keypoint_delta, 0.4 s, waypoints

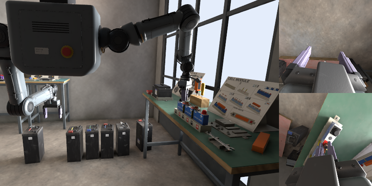R 304 232 1076, 0 100 -1, 60 0 80, 16. L -629 424 1188, 0 100 0, 100 0 6, 94. Base. Camera 1175, 1 19 98, 100 -3 0

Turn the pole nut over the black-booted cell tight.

R499501494528501494472501508 L500500500 B500500500
